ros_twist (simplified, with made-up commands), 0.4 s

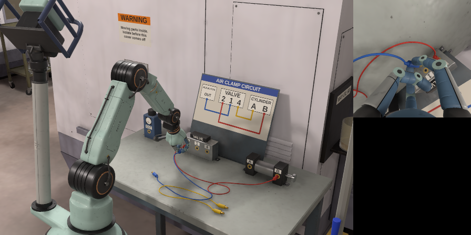R 553 73 75, 41 9 -91, 89 19 42, 19, tips 0 28 101, 12 1 142, -12 1 142. Base. Camera -734 -939 958, 72 57 -40, 62 -78 -1

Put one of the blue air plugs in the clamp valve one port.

twist: {linear: {x: 0.105, y: 0.009, z: -0.060}, angular: {x: 0.00, y: 0.01, z: -0.49}}
gripper: {position: 0.015}
thumb: {thumb_x: 0.000, thumb_y: 0.000, thumb_z: 0.000}
index: {index_x: 0.000, index_y: 0.000, index_z: 0.000}
middle: {middle_x: 0.000, middle_y: 0.000, middle_z: 0.000}
cmd_vel: {linear: {x: 0.000, y: 0.000}, angular: {z: 0.000}}
